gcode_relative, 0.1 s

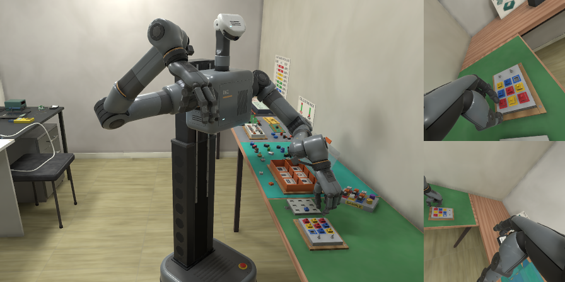R 353 -459 434, 0 0 -100, 100 0 0, 96, tips 17 -13 122, 29 106 123, 6 107 125, -18 107 121. L 581 -61 62, -8 7 -99, -91 40 10, 8, tips 17 -29 124, 25 -64 125, 6 -43 74, -13 -40 67. Base. Camera 918 -1036 644, -62 71 -34, 74 67 2

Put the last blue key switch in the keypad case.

T2 G91 G1 X-4.8 Y2.4 Z0.4 A-0.2 B-0.2 C-0.2 S9.0
